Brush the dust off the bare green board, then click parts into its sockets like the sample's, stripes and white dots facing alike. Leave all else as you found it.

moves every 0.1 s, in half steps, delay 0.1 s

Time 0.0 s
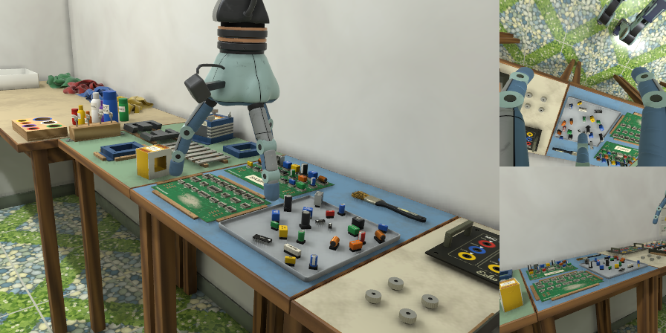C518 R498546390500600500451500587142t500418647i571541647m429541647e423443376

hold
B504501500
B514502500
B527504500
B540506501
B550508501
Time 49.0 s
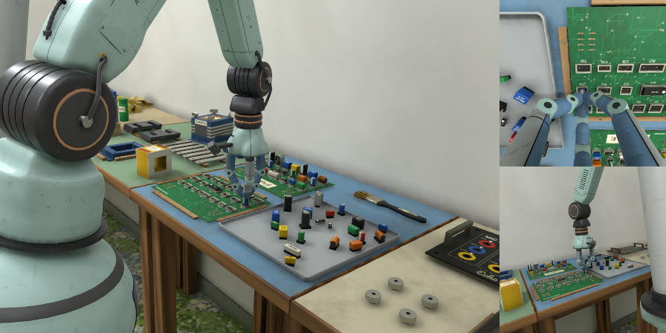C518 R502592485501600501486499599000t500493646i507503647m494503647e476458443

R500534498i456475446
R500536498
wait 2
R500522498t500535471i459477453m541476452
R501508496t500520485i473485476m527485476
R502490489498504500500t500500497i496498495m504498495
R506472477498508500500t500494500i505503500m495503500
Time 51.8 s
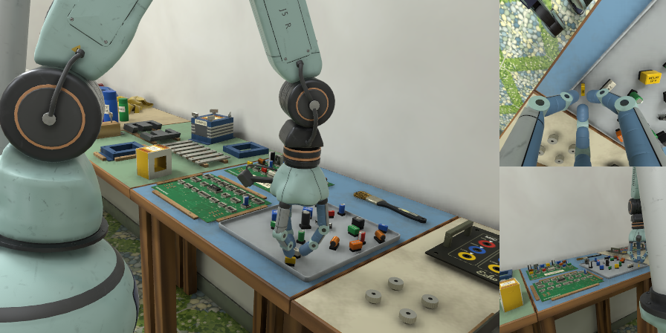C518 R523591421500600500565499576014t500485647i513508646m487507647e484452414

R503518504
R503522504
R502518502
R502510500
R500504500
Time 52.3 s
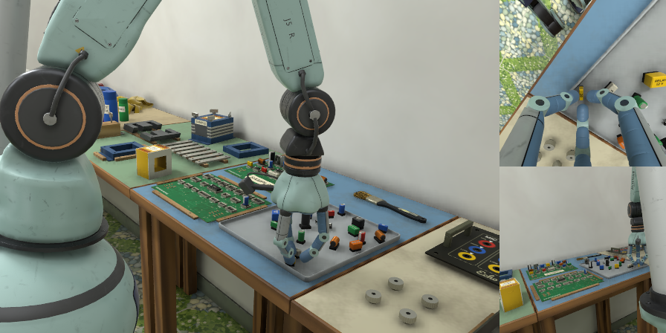C518 R523595422500600500565500576014t500485647i513508646m487507647e488454416

hold
Rt500505500i496498500m505497500
hold
Rt500505500i496498500m505497500
Rt500503500m506497499
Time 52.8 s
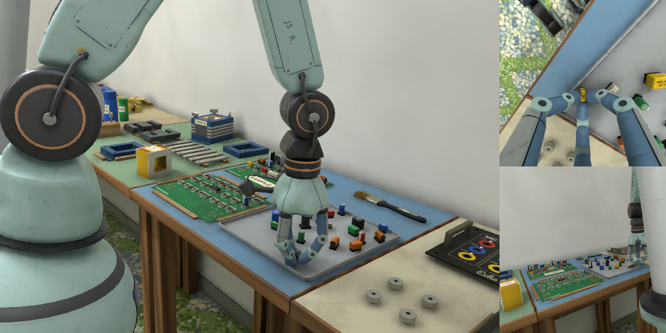C518 R523596422500600500565499576007t500489647i511507647m491505647e488454416

Rt500500499i501500500
Rt500504498i495497497m504498497
Ri495496497
Rm503498498
hold
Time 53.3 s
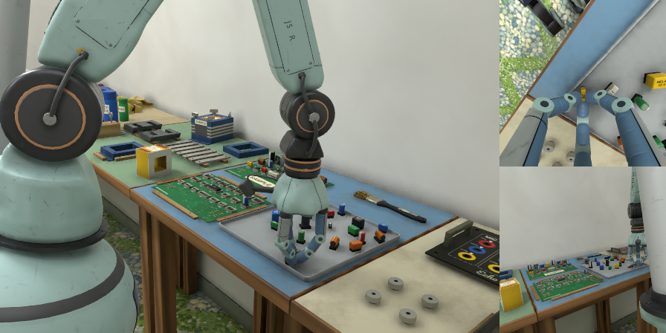C518 R523596422500600500565499576003t500490647i510506646m494504646e488454416

hold
hold
hold
hold
R500494500
R500480500
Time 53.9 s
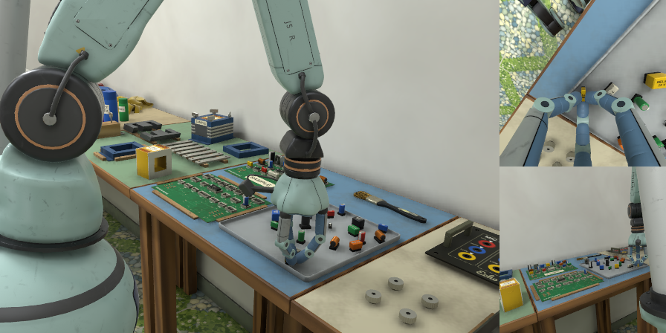C518 R523595422500600500565499576003t500490647i510506646m494503646e487454415

R499470504500502500500
R488464522500506500500
R473464543500508500500
R457474567500514502500
R446486585500518502500
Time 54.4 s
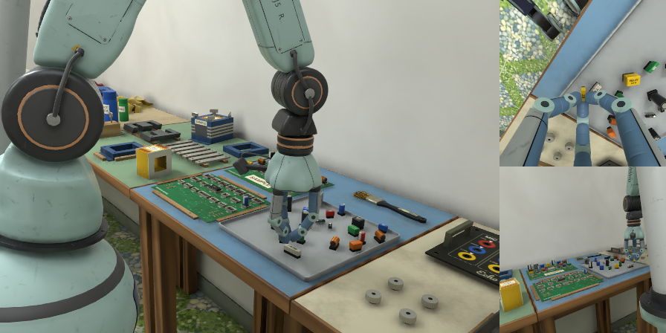C518 R518587431500600500570499572003t500490647i510506646m494503646e478449417

R442494594500518502500
R442498594503518504500
R442500596503520504500
R442502596502520502500
R440502596504520501500
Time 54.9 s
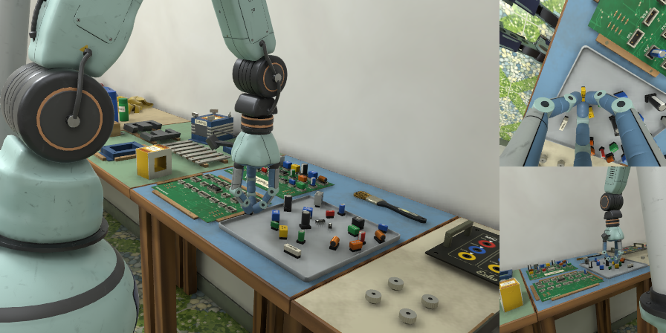C518 R501586456499600501582500558003t500490647i510506646m494503646e472448425

R442500596505520503500
R442500596505520503500
R440502596504518501500
R438502598502518502500
R440502598503520504500t500504498i495497498m502499499
